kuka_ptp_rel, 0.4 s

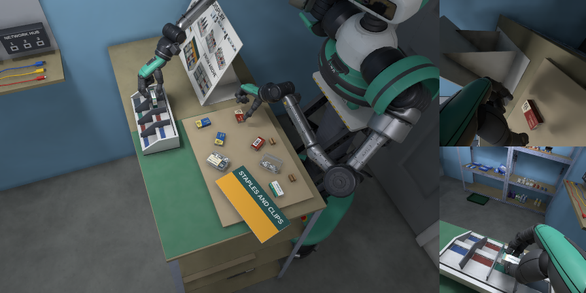R joints 107 45 -121 76 107 -27 34, 659 -209 985, 3 42 -91, 100 -3 2, 9, tips 15 37 124, 24 61 125, 6 61 125, -10 43 56, -22 42 51. L joints 43 23 -67 122 30 -67 -22, 361 -108 922, 50 -3 -87, 6 100 0, 44, tips 15 -6 125, 15 -87 126, 7 -44 74, -10 -40 66, -21 -39 59. Torso joints 294. Base. Camera 756 674 1926, -21 -53 -82, -94 34 3

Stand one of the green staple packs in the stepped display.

R: PTP_REL {A1 -3.14, A2 -0.51, A3 0.27, A4 -1.07, A5 -0.73, A6 2.36, A7 -0.38}
R: GRIP(0.0)
L: PTP_REL {A1 -1.87, A2 0.62, A3 -1.29, A4 -1.71, A5 -2.29, A6 2.90, A7 -0.13}
L: GRIP(44.0)
